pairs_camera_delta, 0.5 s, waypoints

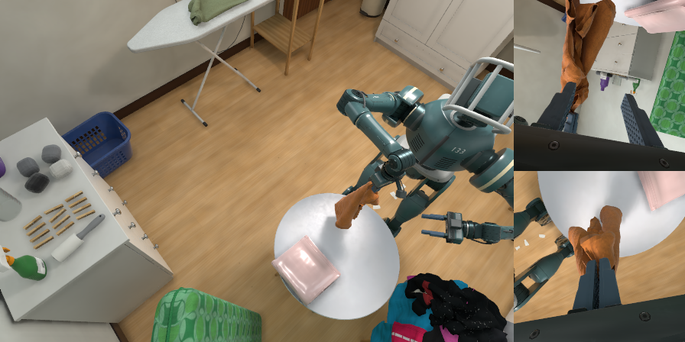R 448 66 1111, -3 48 88, -92 34 -21, 3. L 662 209 1166, -92 -7 39, -27 84 -47, 56. Base. Camera 2134, 2 -47 -88

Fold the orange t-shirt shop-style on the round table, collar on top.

R: position x=-17 y=+14 z=-8 rotation rx=+0.0 ry=+0.3 rz=+0.5 grip=-3 | L: position x=-63 y=-15 z=-16 rotation rx=+1.6 ry=-5.1 rz=-0.7 grip=-4 | base forward=+0 left=+0 turn_left=+0.0
